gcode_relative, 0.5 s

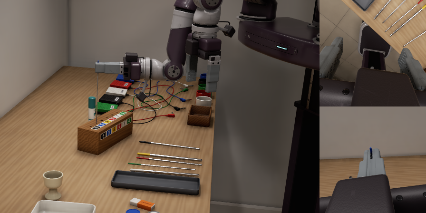R 616 -197 1057, 93 -36 0, -36 -93 0, 2. L 445 113 1085, 0 0 -100, 0 -100 0, 94. Camera 1167 1272 1467, -44 -84 -32, -89 44 6

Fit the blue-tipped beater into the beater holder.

T1 G91 G1 X-0.7 Y0.4 Z1.1 A0.0 B0.0 C0.0 S0.0
